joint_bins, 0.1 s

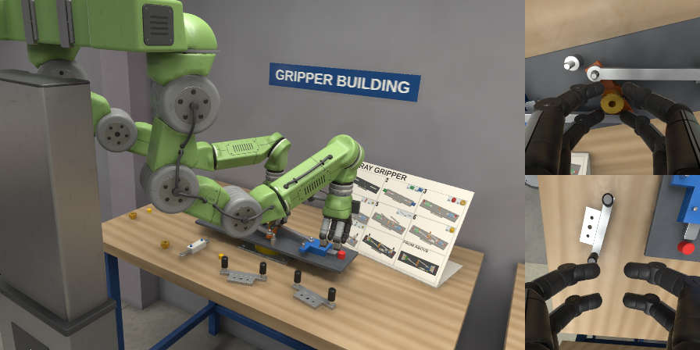R joints 30 -12 60 69 107 162 69, 429 -400 1010, 0 1 -100, 99 14 0, 22, tips 19 -19 131, 18 19 130, -18 19 130, -18 -20 130. L joints -34 42 14 38 142 115 72, 564 -126 948, 0 0 -100, 23 97 0, 18, tips 19 17 146, 18 -17 147, -18 -17 147, -18 17 146. Torso joints 817. Base. Camera -524 -773 1534, 80 51 -32, 55 -84 4

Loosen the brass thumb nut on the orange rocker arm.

128 128 128 128 128 128 128 45 128 128 128 128 128 128 128 128 128 128 128 128 128 127 131 124 128 127 88 36 128 128 128 128 128 128 128 128 128 128 128 128 128 128 128 128
